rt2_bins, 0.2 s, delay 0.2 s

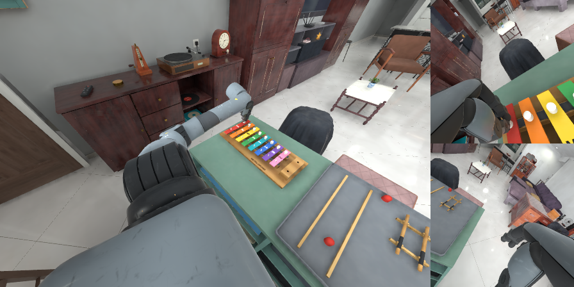R 336 -502 365, 0 0 -100, 100 0 0, 96, tips 17 -13 122, 29 106 123, 6 107 125, -18 107 121. L 566 599 70, -1 -1 -100, -93 -36 1, 0, tips 16 -40 123, 24 -52 125, 6 -50 124, -13 -42 59. Base. Head 62 46. Camera 88 71 576, 33 61 -72, 88 -47 0

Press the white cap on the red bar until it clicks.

0 128 128 128 128 128 128 0 128 128 128 128 128 128 128 128 128 128 128 128 127 127 120 126 132 128 255 128 132 129 128 126 129 128 127 128 128 129 129 128 128 128 128 128
